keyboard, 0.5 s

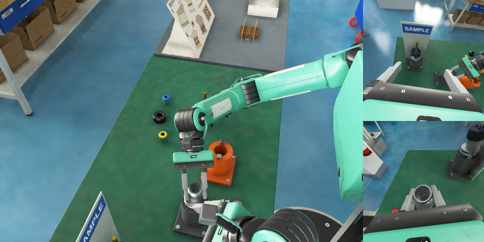R 23 790 457, 5 61 -79, -100 1 -6, 39. L -1 582 250, -65 68 33, 43 -3 90, 110. Base. Camera 943, -1 73 68, 100 2 0

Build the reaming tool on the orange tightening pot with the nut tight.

R> a1 r39 e1 x20
